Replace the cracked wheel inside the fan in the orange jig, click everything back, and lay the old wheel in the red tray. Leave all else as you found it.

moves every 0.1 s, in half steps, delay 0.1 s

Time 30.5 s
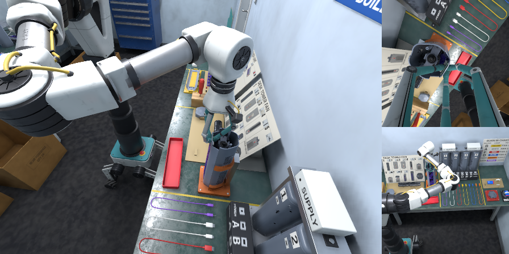C548 R523613335500600500401500512000t500492698i504504698m497503699e436551306

hold
Rm550468459
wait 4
R497492503
hold
hold
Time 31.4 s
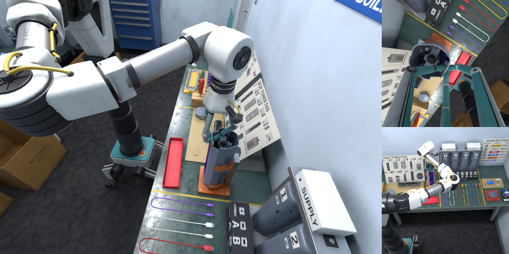C548 R523613335500600500401500512000t500493697i504504698m498504698e436551306

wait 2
R492492503
R488492503
R485492504
R480492504
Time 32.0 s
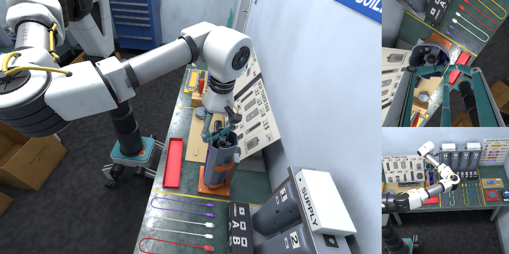C548 R522613335500600500401500512000t500493697i504504698m498504698e436551306

R478492505
R471488506
R468486507
R469484506
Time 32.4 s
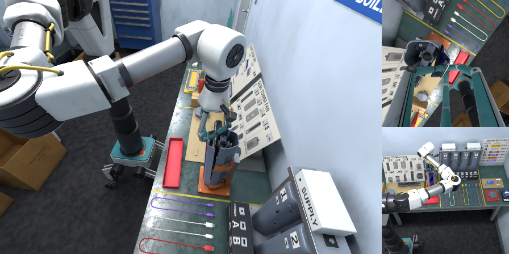C548 R519612336501600500401501512000t500493697i504503697m498504698e433550305

R468482507
R465472510
R462466516
R468466516
